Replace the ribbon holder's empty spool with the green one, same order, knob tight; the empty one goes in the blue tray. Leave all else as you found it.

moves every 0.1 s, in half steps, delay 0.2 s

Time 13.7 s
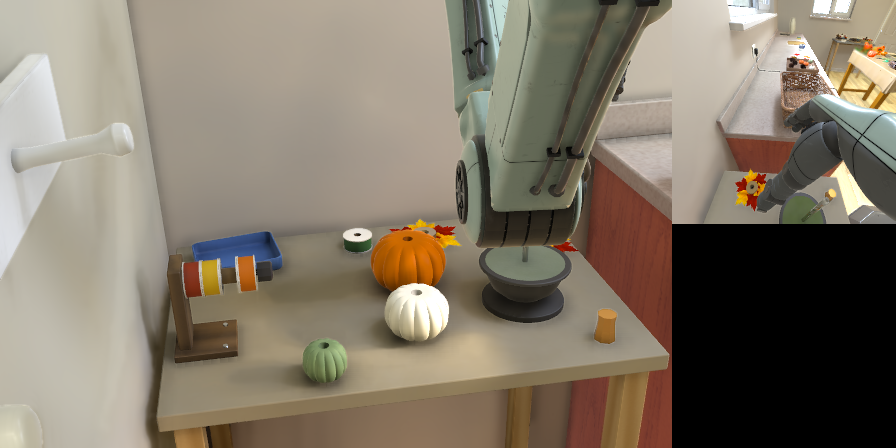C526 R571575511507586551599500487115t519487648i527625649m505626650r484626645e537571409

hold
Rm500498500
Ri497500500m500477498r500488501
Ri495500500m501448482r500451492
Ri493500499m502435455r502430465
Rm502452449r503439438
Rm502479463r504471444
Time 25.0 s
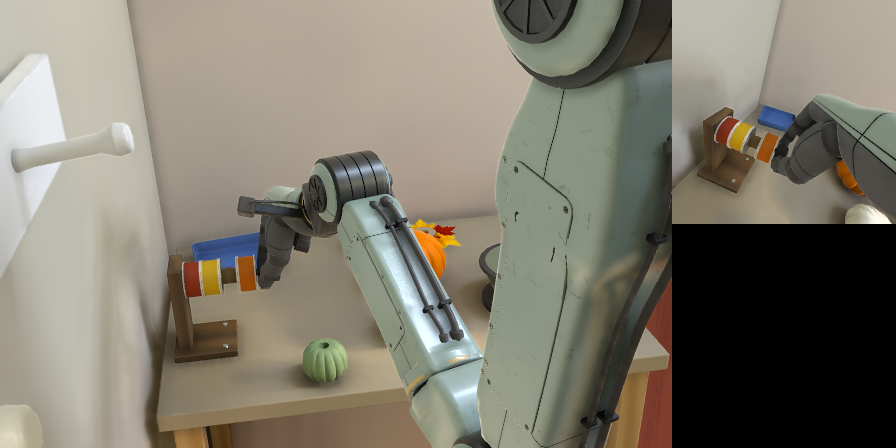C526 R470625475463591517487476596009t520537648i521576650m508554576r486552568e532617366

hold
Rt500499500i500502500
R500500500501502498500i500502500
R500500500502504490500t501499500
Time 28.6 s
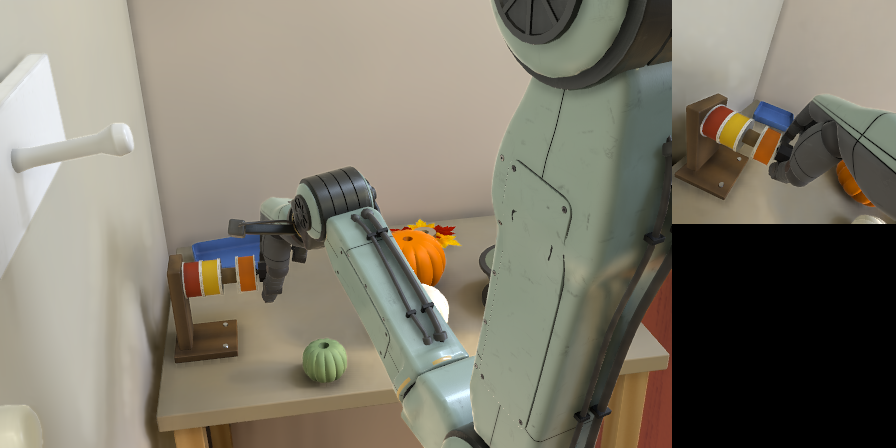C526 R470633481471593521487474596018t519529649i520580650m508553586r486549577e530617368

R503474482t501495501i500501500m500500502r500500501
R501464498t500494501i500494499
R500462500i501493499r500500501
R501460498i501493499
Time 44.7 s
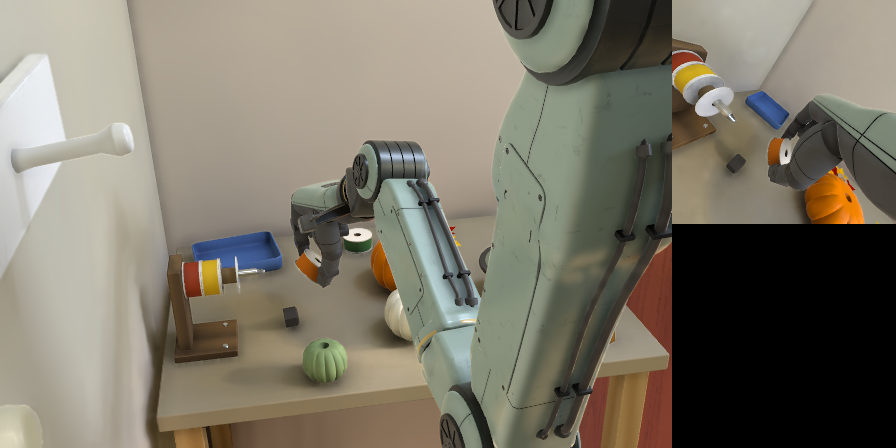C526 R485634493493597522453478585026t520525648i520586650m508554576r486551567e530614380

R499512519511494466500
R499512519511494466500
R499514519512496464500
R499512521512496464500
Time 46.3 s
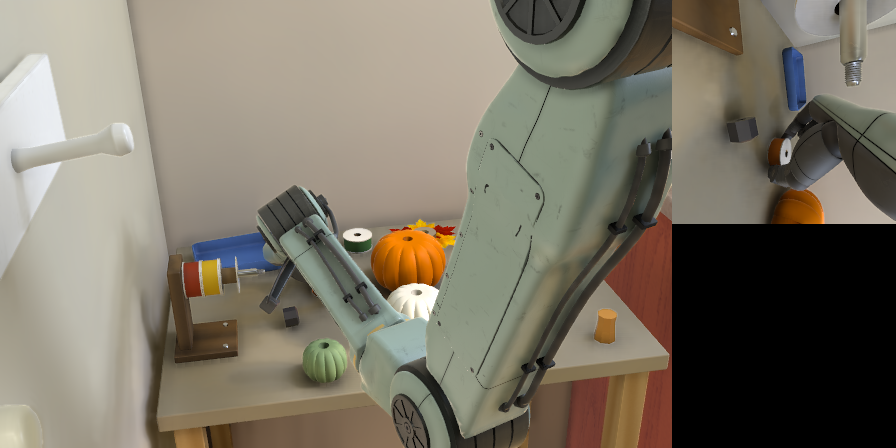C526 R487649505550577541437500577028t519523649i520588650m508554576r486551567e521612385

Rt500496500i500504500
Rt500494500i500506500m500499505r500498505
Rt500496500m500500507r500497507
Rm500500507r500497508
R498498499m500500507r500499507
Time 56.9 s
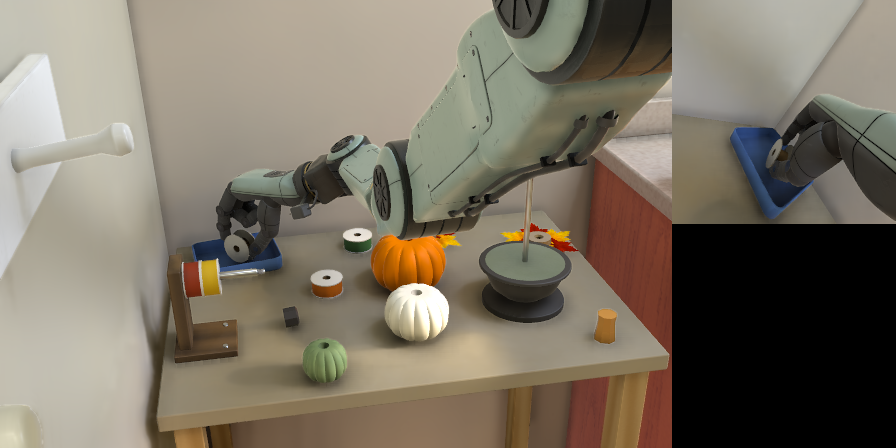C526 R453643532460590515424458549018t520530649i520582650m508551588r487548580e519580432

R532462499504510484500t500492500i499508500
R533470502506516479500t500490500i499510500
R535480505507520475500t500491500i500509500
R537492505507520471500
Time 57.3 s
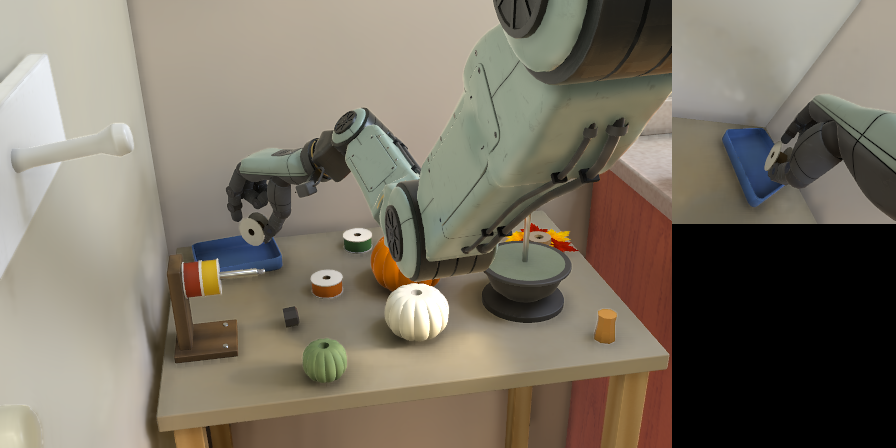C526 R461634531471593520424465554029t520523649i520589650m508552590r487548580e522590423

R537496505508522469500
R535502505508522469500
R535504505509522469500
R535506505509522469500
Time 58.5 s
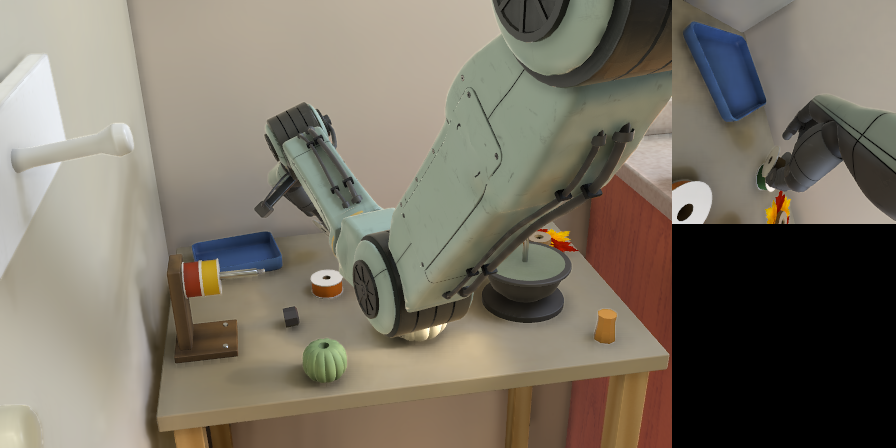C526 R487636535545584532446497584038t520517649i520595650m507552590r487548580e513596414

R508506501502506490500
R504504500500502494500
hold
hold
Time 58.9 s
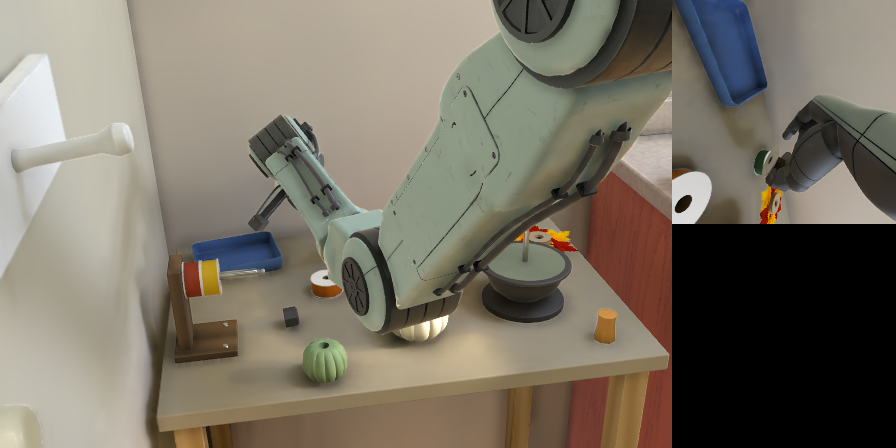C526 R491637535556577530453500588038t520517649i520595650m507552590r487548580e511595414

hold
R500494500t500506500i500496500
R501488498t500508500i500495500
R500478496501502503500i500495500
R498472489500502504500t500505500i500495500
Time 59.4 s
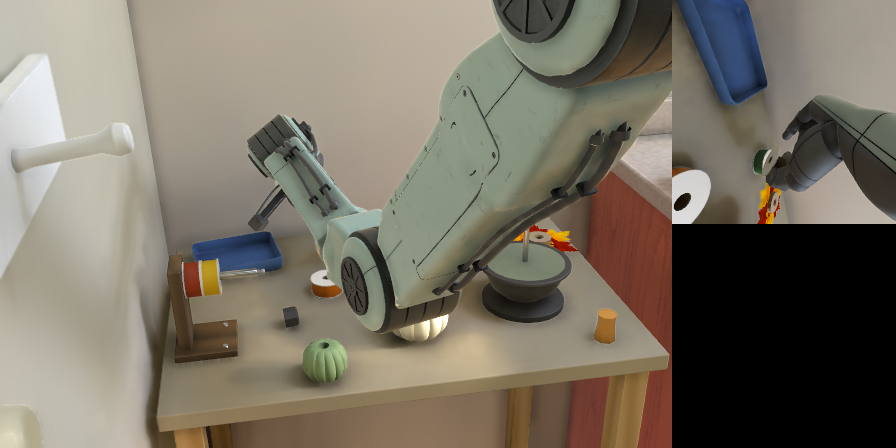C526 R491636535557577530453500588034t520519649i520593650m507552590r487548580e511595414

R493470474500502511500t500505500i500495500
R490474458502504518500i500495500
R488482442502506524500t500505500i500495500
R486488430502508529500t500506500i500494500
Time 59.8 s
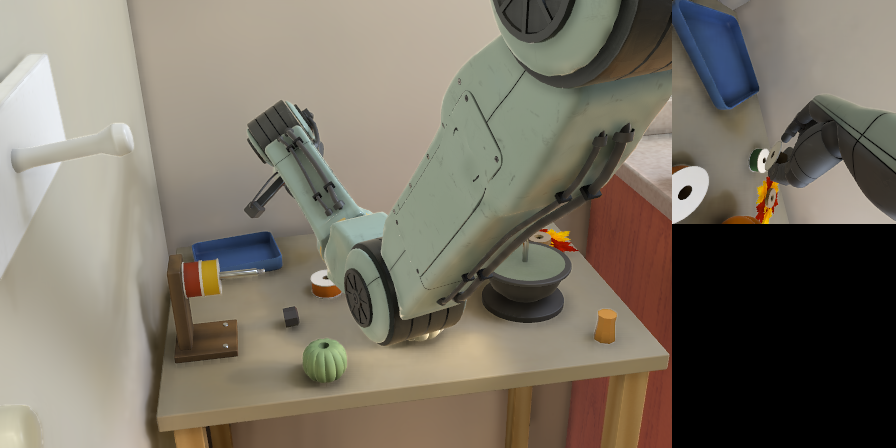C526 R490631531552580530455496589024t520527649i520588650m507552590r487548580e511597412

R484492423503508531500t500506500i500494500
R483494421502508533500t500506500i500494500
R485494420502508533500t499506500i500494500
R485494420501508532500t500506500i501494500
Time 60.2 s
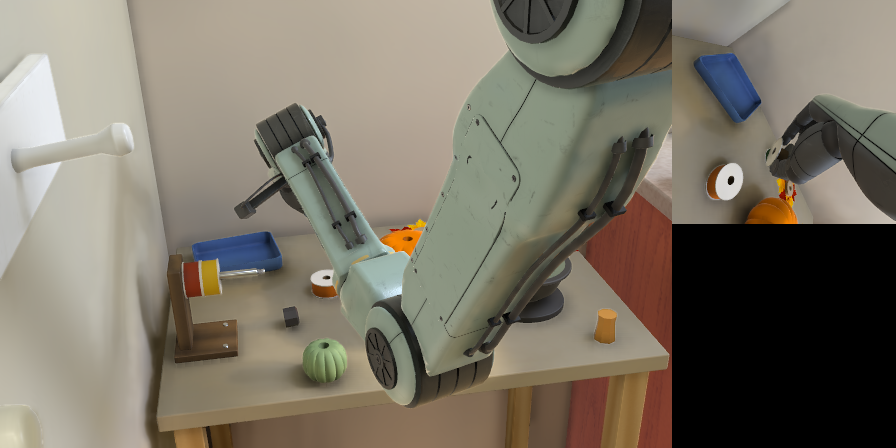C526 R486628515535589530461484591015t520533649i520581650m507552590r487548580e516605399

R485496422501508532500t500506500i501494500
R485496422501508532500t500506500i500494500
R484496419502508533500t500503499i500497499
R485494422502508533500t501506498i501494498m500500498r500500498
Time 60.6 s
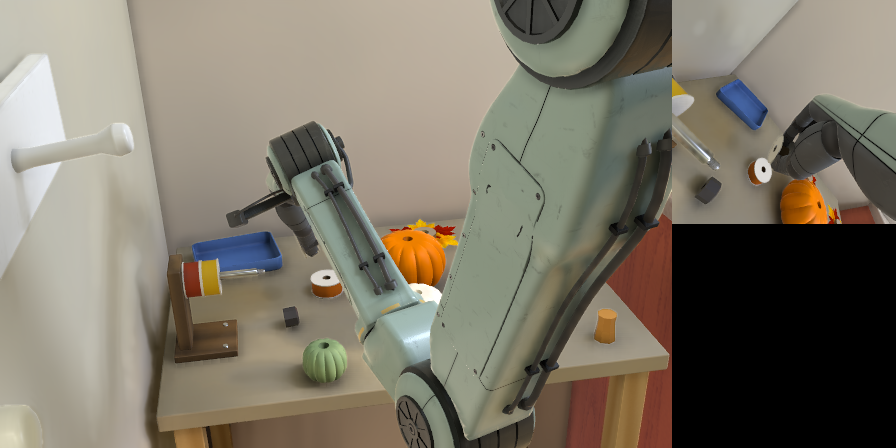C526 R482627497513594530472474592006t519539650i521576651m507552590r487548580e522612384

R486496429502506529500t501509497i501491497m501500496r500500496
R488498440500506523500t501509497
R492500459500504517500t501510497m500500496r500500496
R495500474500502511500m500500496r500500497
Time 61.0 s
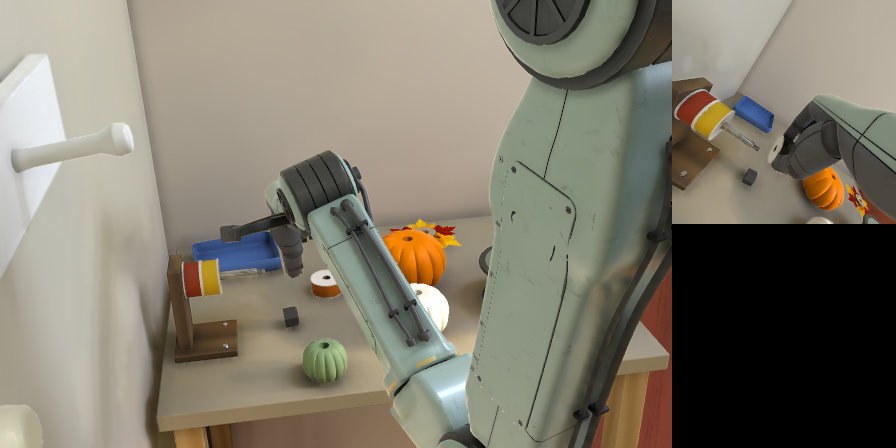C526 R477626481493594533484467593005t519540649i521574650m508552587r487548577e529617368

R498500489500500506500i501491498m500500496r500500497
Rt500509498m500500496r500501497
hold
Rm500500496r500501497
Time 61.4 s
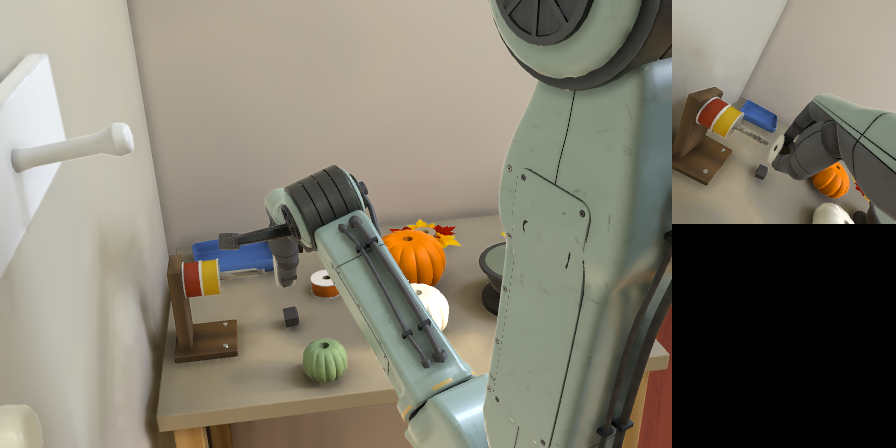C526 R476626476487593533488465593004t520540649i521575650m508553582r487548573e532617362

R498500499
R496500499498502499500m500500497r500501497
R494500498499504497500t501509497m500501497
R490502498501506498500
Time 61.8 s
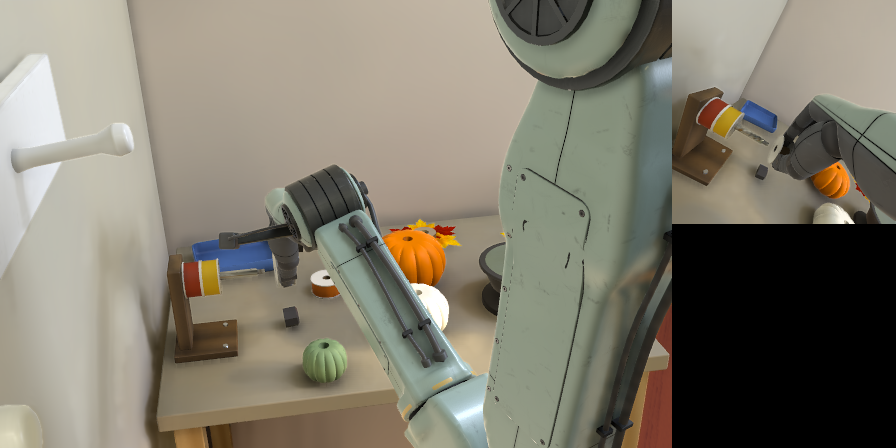C526 R476626476487594533488466593005t519540649i521574651m508553578r487550570e532617362

R484502496501508498500r500502499
R478502496501508498500
R475500497
R475500497
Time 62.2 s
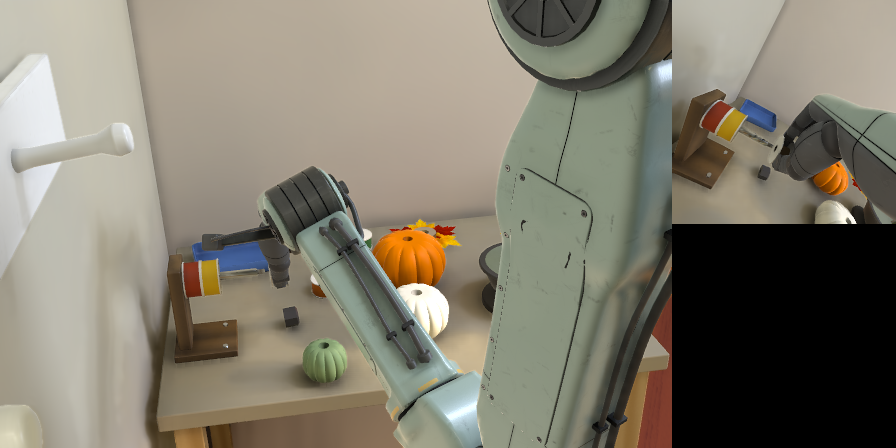C526 R473626476490594533492466594005t519540649i521574651m508554576r487551568e531617363

R476500495
R478500496
R480500497t501507499i501493498
R485500499t500502499i500498499
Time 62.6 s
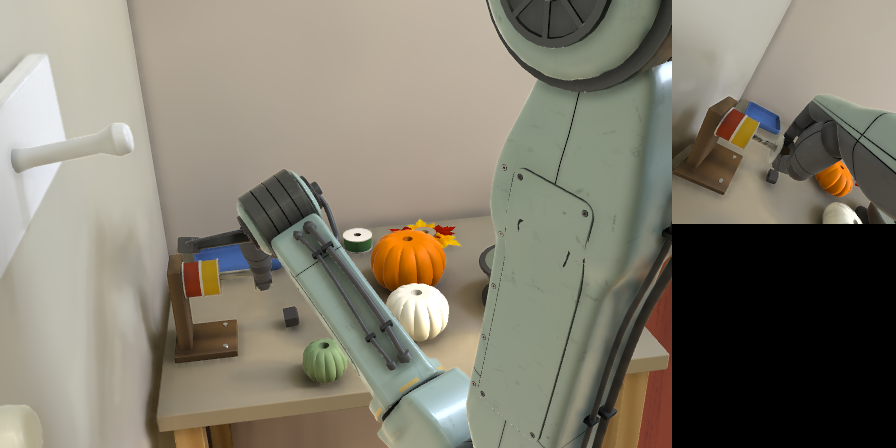C526 R467626475490594534493466594005t519540649i521574651m508554576r487552568e528617365

R492500499t500499500i500501500
hold
Rt500499500i500501500
Ri500501500
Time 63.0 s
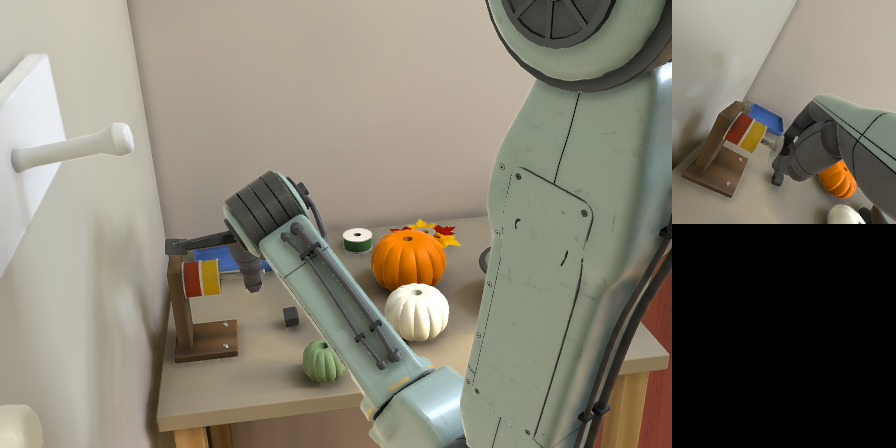C526 R465626474490594534493466594007t519539649i521576651m508554576r487552568e528617366

Rt500497500i499503500
Rt500493500i499506500m500499503r500498503
Rt501488499i499508499m500500505r500497507
Rt501488500i499509500m500497507r500497508
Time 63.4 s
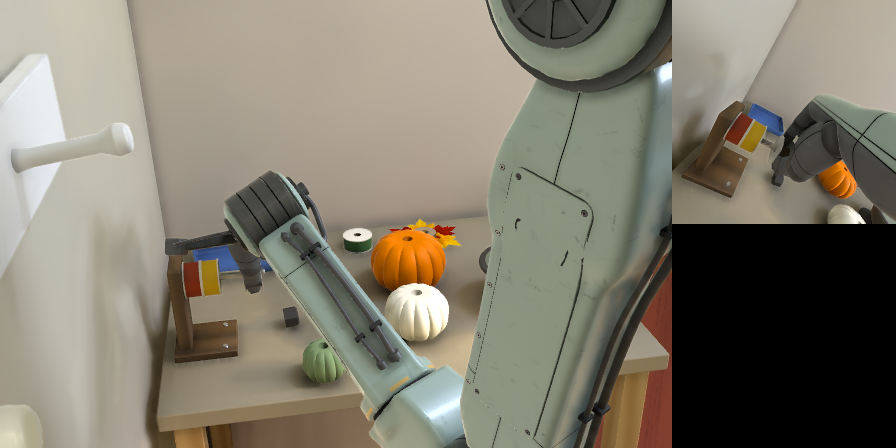C526 R465626474490594534493466594010t519537649i520578651m508554576r487552568e528617366

Rt501492500m500499508r500498507
Rt500497500i500503500m500500507r500499505
Rm500501506r500500504
Rm500500503
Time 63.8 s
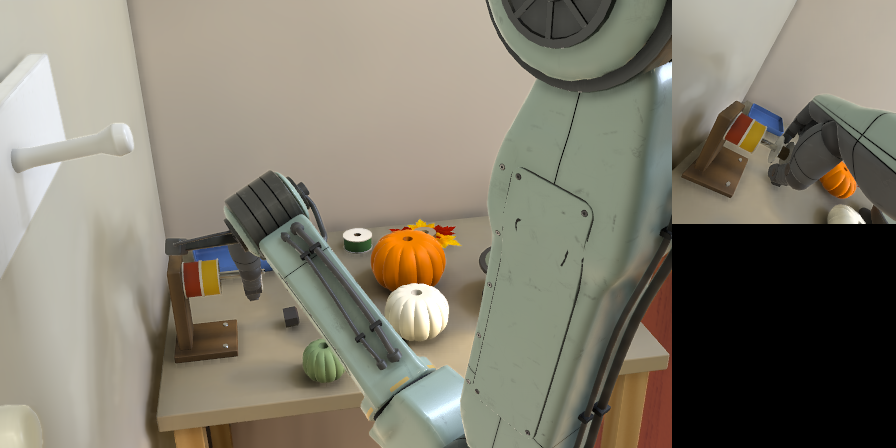C526 R465626474490594534493466594026t520525649i519587651m508551584r487548577e528617366

Rm500500502
R500498500
R501492498
R502484494
R502474490
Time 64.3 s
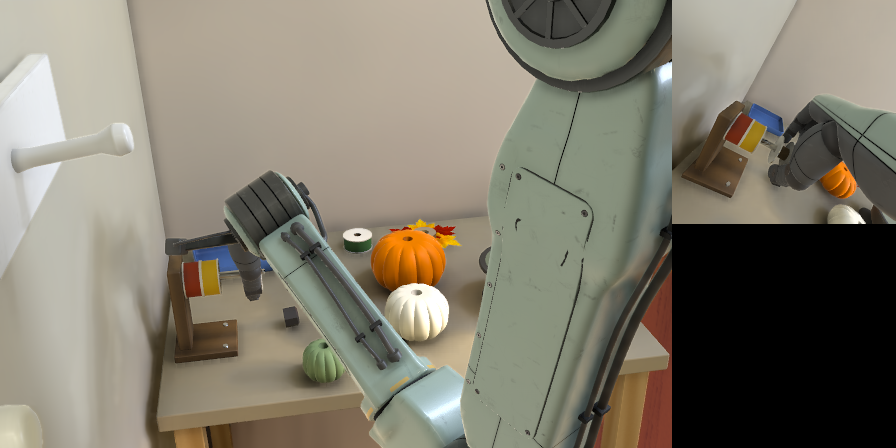C526 R465626474490594534493466594026t520525648i520588650m508552589r487548580e528617366

R503464486501498498500t500501500i500498500
R503458486500492494500t500504500i500495500
R502460488501484492500i500495500
R503468493502476490500t500504500i500496500
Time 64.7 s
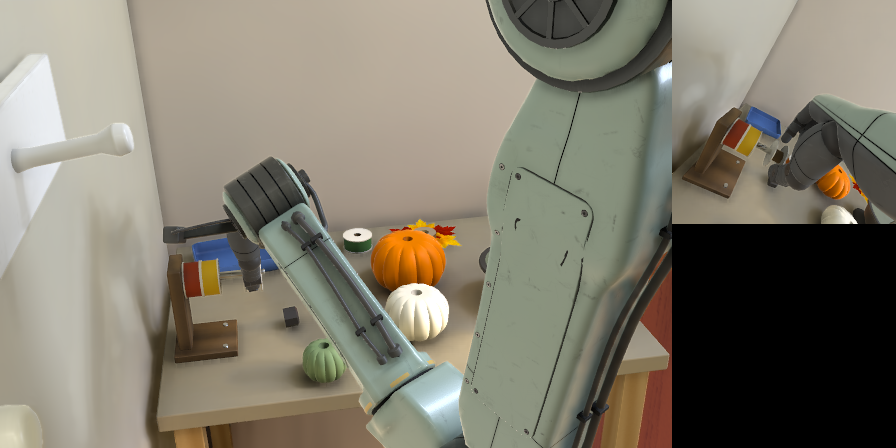C526 R466620472490594534492465593026t520525648i520587650m508552589r487548580e527617366

R502478494502472488500t500500501
R501484496503468486500t500504500i501494499m500500499r500500498
R501488496503466486500t500501500i500499500m499500501r500500501
R501490498505468487500t500502500r500500501
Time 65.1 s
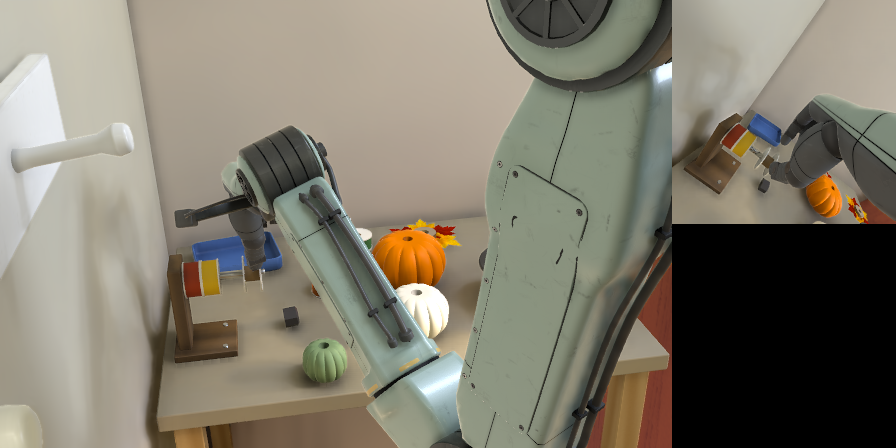C526 R466613470493594534471465589020t520528649i520582650m508552589r487548580e527616368

R501494498505468487500r500500501
R501494498503466486500i500501500
R501494496503466486500
R501496498503466486500
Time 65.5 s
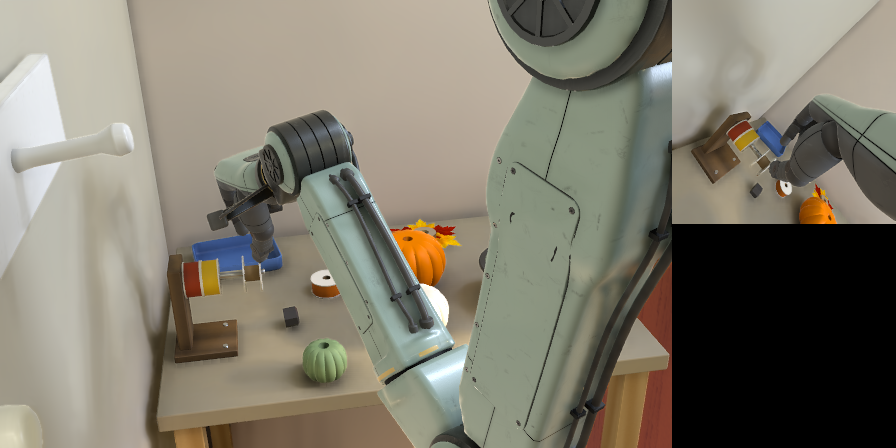C526 R467611470494593535449467579017t520530649i520581650m508552590r487548580e528616369

R501498498503466486500
R501500498503468486500
R501502498503468486500
R500500500505466487500
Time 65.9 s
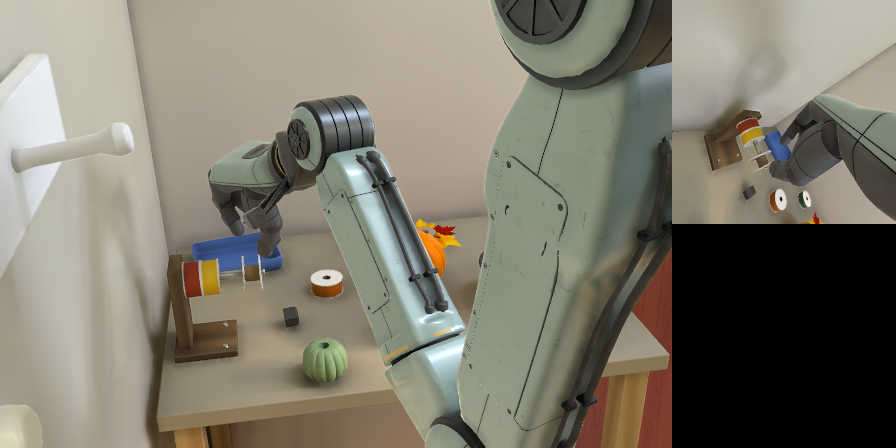C526 R467610469495593536426472561017t520531649i520581650m508552590r487548580e527616372

R500502500505466487500
R501504498503468486500
R499504497503468486500
R498506499503466486500
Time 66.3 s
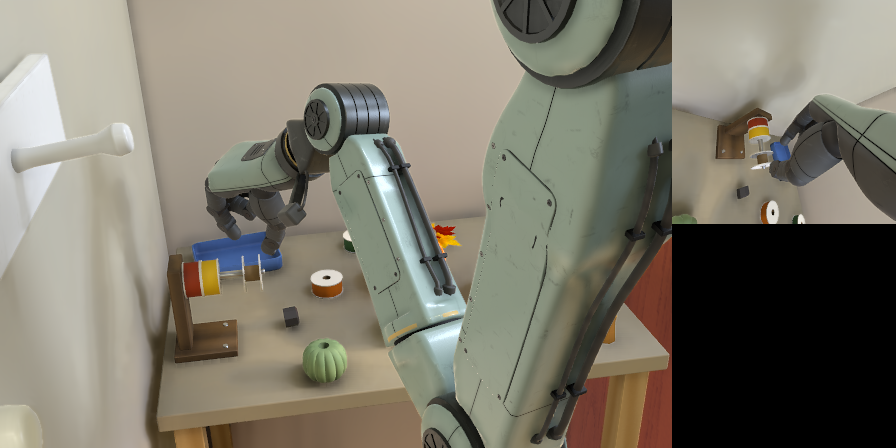C526 R467610469495592539411479539017t520531649i520581650m508552590r487548580e527615377

R497508501503466486500
R497510501503466486500
R497510501503468486500
R497510501503472486500
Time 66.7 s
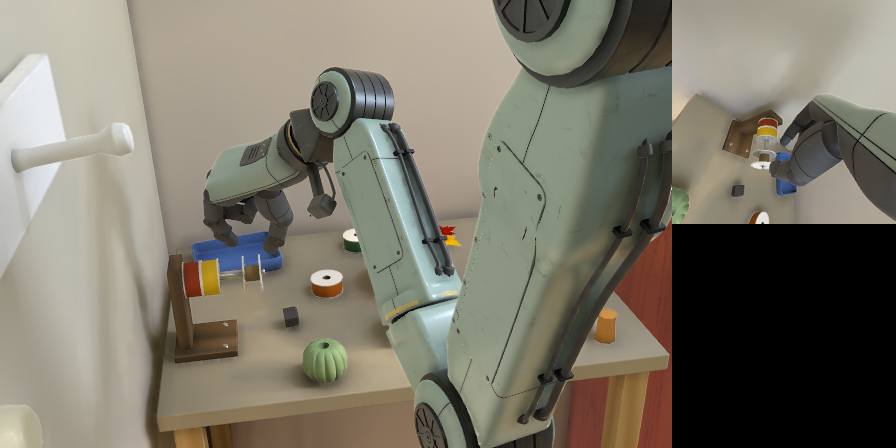C526 R467612469495591540402488515017t520531649i520581650m508552590r487548580e526613383

R496510500502476488500
R496508500503482493500
R497506501501488496500
hold
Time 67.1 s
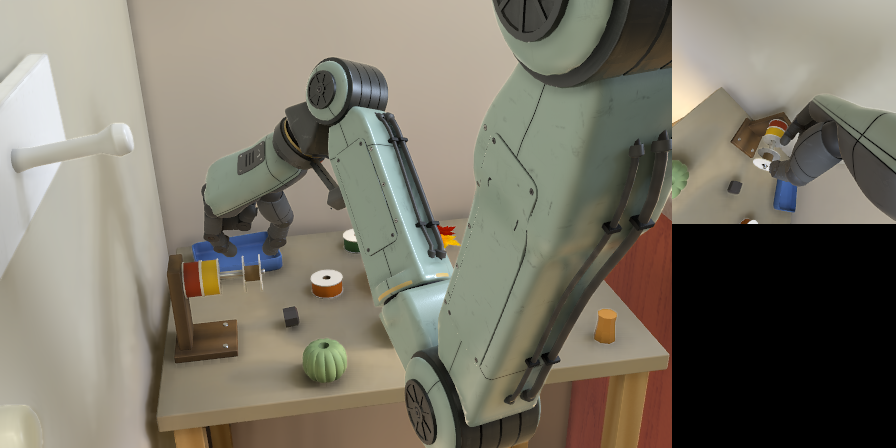C526 R466614469495591542400498492017t520531649i520581650m508552590r487548580e524611388

hold
hold
R499504502
R499508504
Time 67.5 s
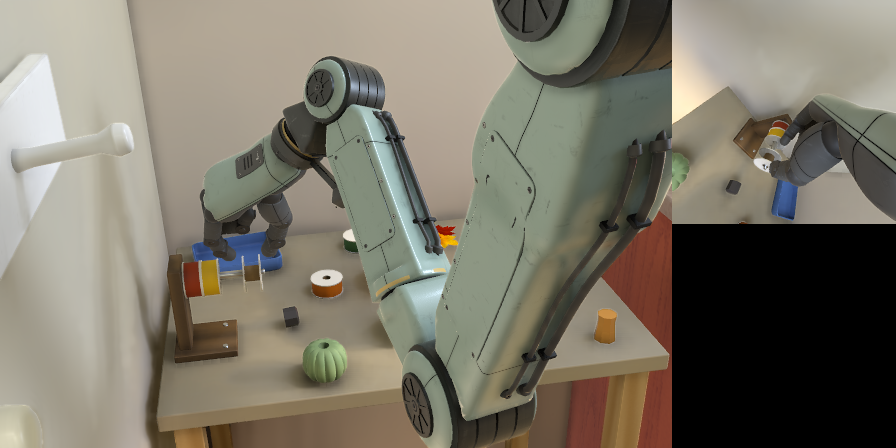C526 R465615469494591542401500487017t520531649i520581650m508552590r487548580e523611389

R500516506
R501520509
R500522511
R498522510t500502500i500498500
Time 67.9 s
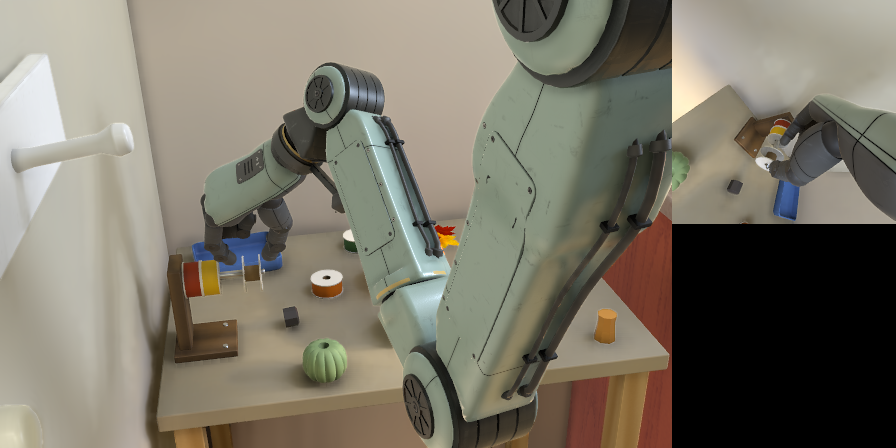C526 R465618471494591542401500487017t520531649i520581650m508552590r487548580e524611389

R497516507t500506500i500495500
R499510504
Rt499505500i500495500
Rt499505500i500495500
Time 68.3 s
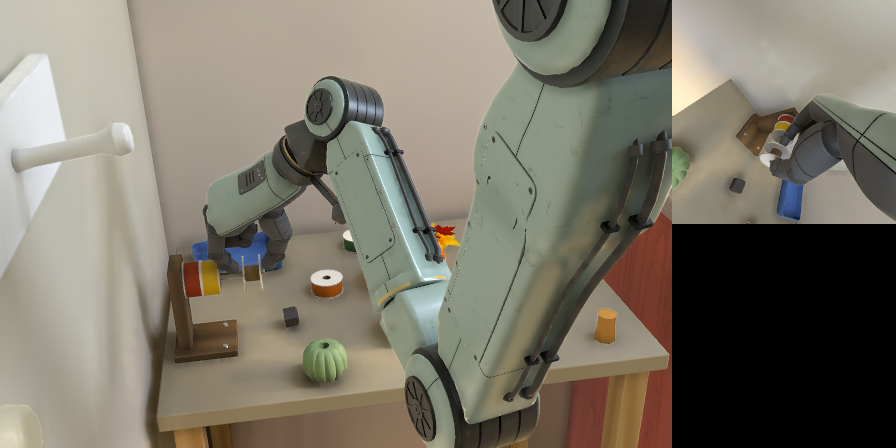C526 R465621472494591542401500487012t520534649i521579650m508552590r487548580e524611388

Rt499502500i500497500
Rt501503499i501496499m500500499r500500499
Rt501507498i501493498m500500496r500500496
Ri501493498
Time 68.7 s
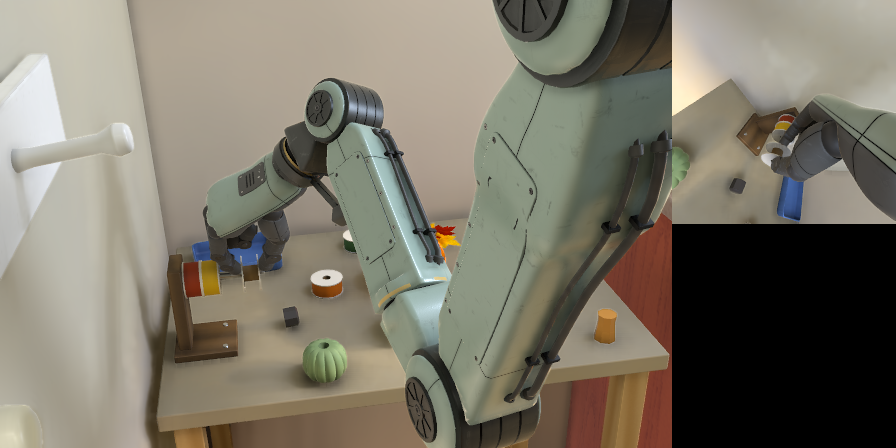C526 R465622472494591542401500487008t519537649i521576651m508552590r487548580e524611388

R502500501t501509498i501492498m501500496r500500496
R506500502m501500496r500500497
R512500502m500500496r500500497
R522500504m500500496r500500497
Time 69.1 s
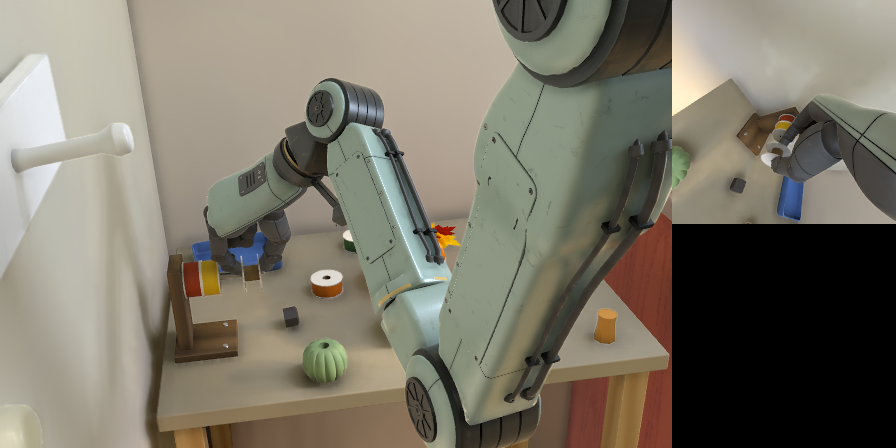C526 R466622473494591542401500487007t519538649i521575650m508552585r487549575e524611388

R530500505m500500496r500501497
R535500509
R537498516m500500496r500501497
R528494532498504499500
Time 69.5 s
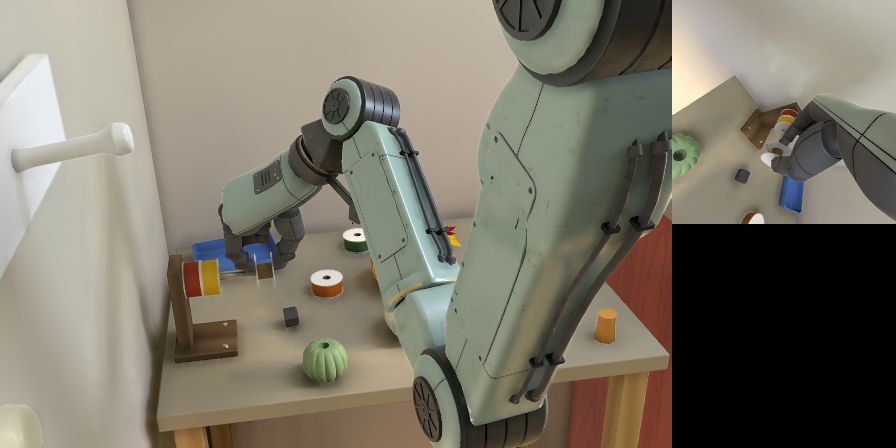C526 R471621473494591542401500487007t519538649i521575650m508552580r487549571e526612388

R515490551498508499500m500501497r500501497
R497490570500510500500
R480496582500512500500
R465504587500512500500
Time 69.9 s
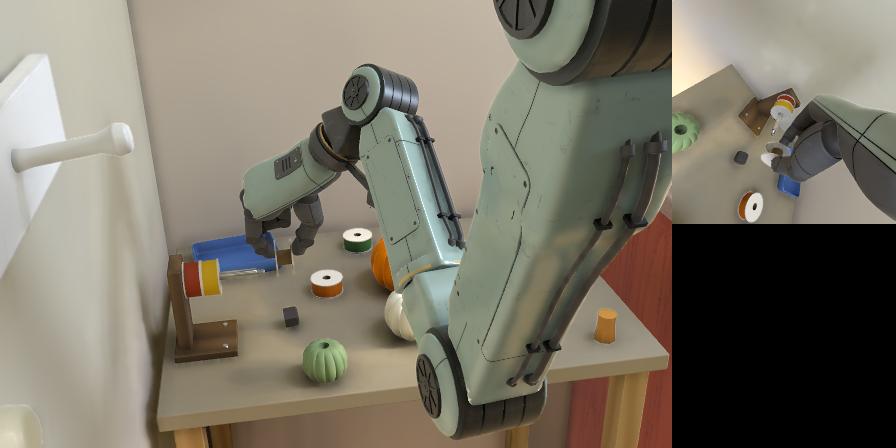C526 R476620482496591541400499490008t519538649i521575650m508553577r487550568e527610393

R457512586500512500500
R451518584500512500500
R447522583502512501500t502508498m500501499r500501500
R446524580502512501500
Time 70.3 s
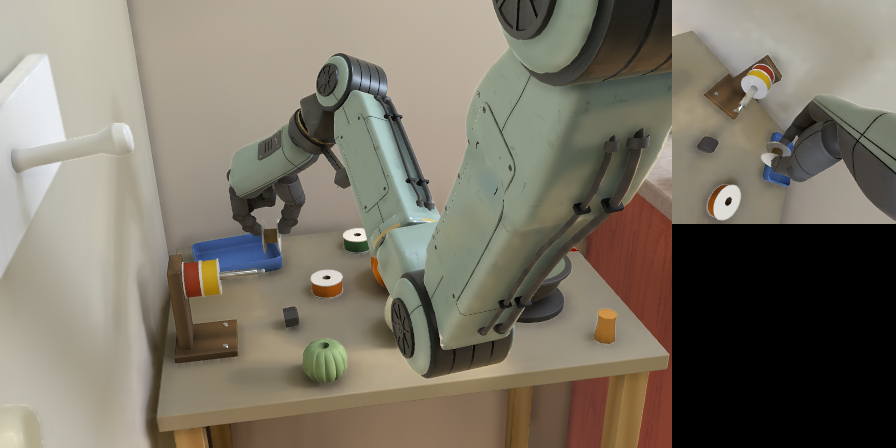C526 R468622501499592540400500500008t519538649i521575650m508553576r487551568e522603406

R445526578503512499500
R450524571503510499500
R457520558502508501500
R470514540501506503500
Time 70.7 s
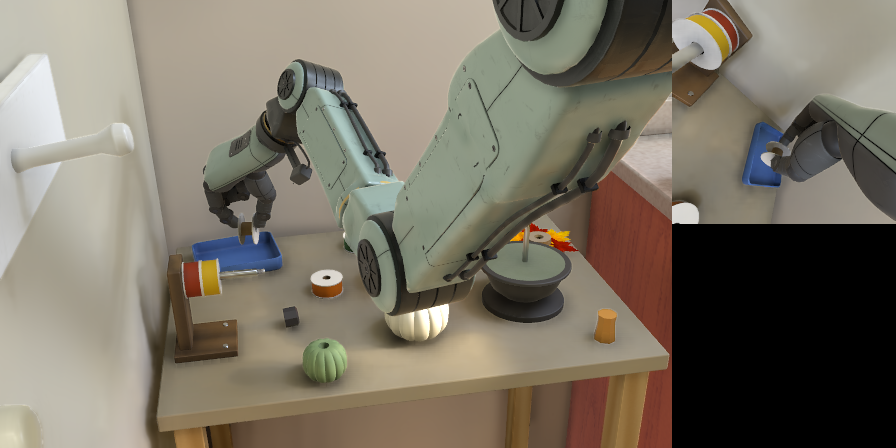C526 R457628519504592540400501509008t520538649i521575650m508554575r487551568e515593418

R483508523502504501500
R489504511
hold
hold
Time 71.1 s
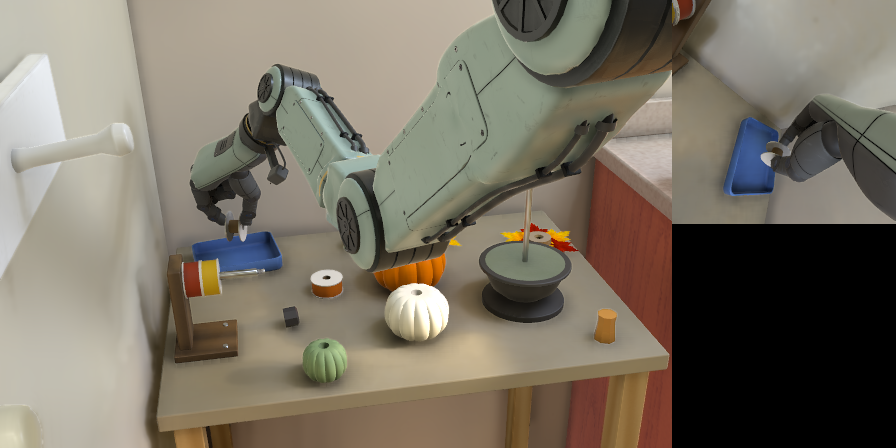C526 R452630527506592539401501513008t520538649i521575650m508554575r487551568e510585425

hold
R500504500
R500508500501500503500
R500516500
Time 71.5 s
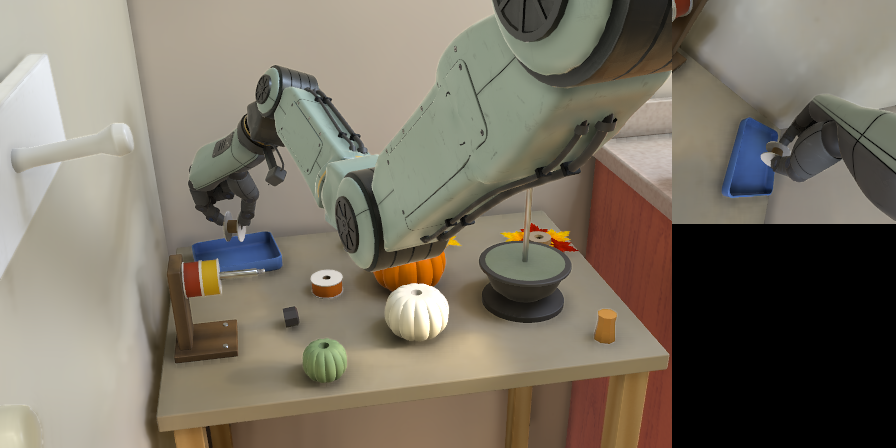C526 R451631527505592540401500513008t520538649i521575650m508554575r487551568e510584426

R500522500
R500528500
R501528498
R500526500
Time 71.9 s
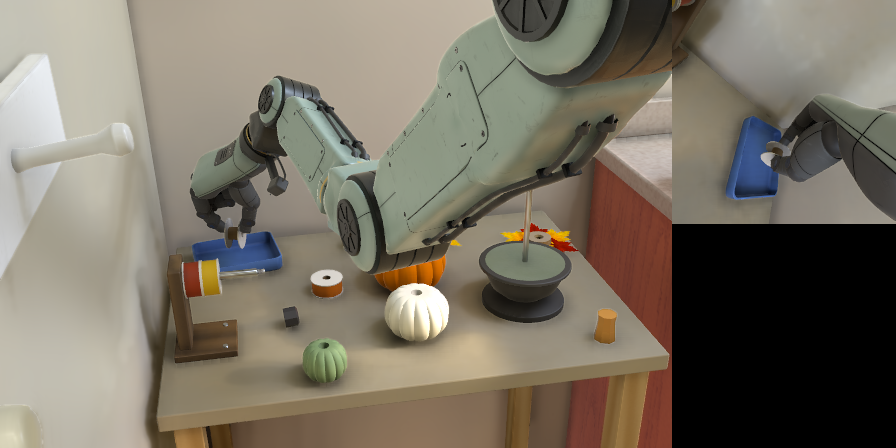C526 R451635527505591540401499513008t520538649i521575650m508554575r487551568e510585425

R500522500t500506498i501494498
R500514500t500502500i500498500
R501510498t500499500i500501500
hold
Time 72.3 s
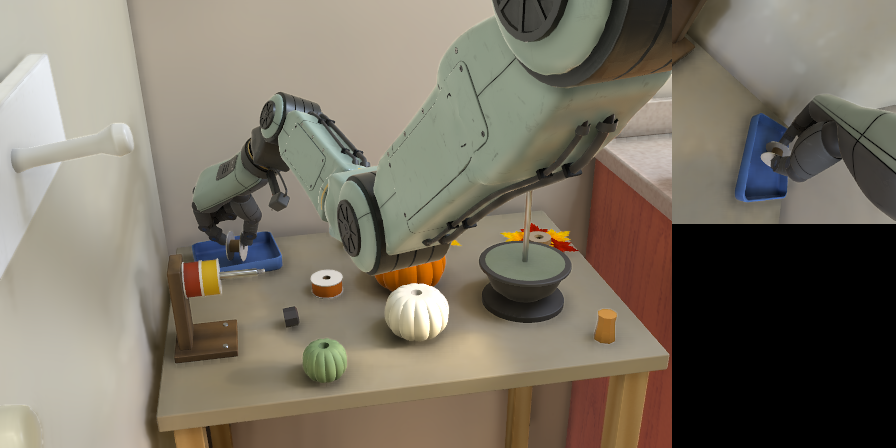C526 R451640527505592540401499513009t520537649i521576650m508554575r487551568e510585425

Rt500499500i500501500
Rt500499500i500501500
Rt500497500i499503500
Rt500493500i499506500m500498503r500499503
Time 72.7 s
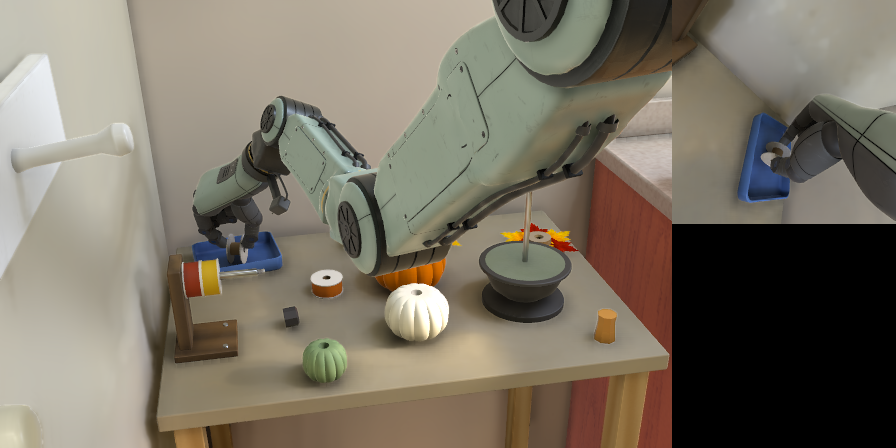C526 R451641527504591540401499513011t520536649i521577651m508554575r487551568e510585425

Rt500493500m500498508r500498507
Rm500499510r500497508
Rm500498506r500498508
Rm499500506
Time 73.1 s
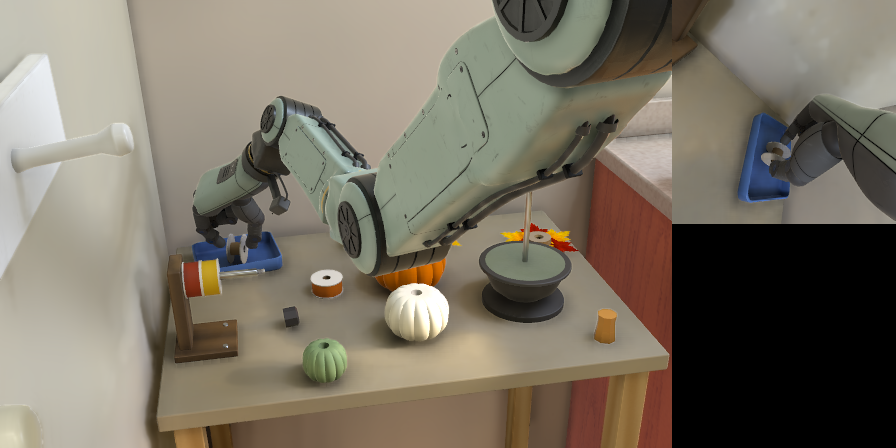C526 R451641527504591540401499513019t520529649i520583651m508552580r487550572e510585425

R500498500m499500503r500500503
R499494497m500500503
R500486496m500501502r500500501
R504476491502502501500m500501502
